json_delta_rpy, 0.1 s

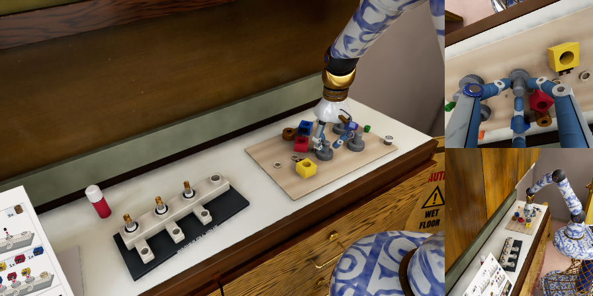R 383 -293 60, 0 0 -100, 96 29 0, 34, tips 0 -25 146, 22 12 146, -21 12 146. Base. Camera 198 358 562, 53 -58 -62, -78 -61 -9

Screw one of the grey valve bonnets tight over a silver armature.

{"arm": {"rotation": {"roll": 0.0, "pitch": 0.0, "yaw": 0.3}, "grip": 0.18, "thumb": {"thumb_x": 0.0, "thumb_y": 1.0, "thumb_z": 0.0}, "index": {"index_x": -1.0, "index_y": -0.5, "index_z": 0.0}, "middle": {"middle_x": 1.0, "middle_y": -0.5, "middle_z": 0.0}}}
